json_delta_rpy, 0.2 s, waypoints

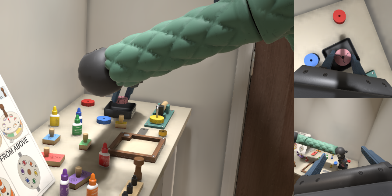R 656 -157 408, 65 76 -7, 72 -59 37, 110. L 903 43 62, 38 -1 -92, -2 -100 0, 49. Base. Camera -376 1158 580, 69 -67 -29, -68 -73 7

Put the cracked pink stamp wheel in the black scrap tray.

{"right": {"position": {"x": 0.3, "y": 0.0, "z": -0.2}}, "left": {"position": {"x": -2.0, "y": 0.9, "z": -23.7}, "grip": 0.34}}
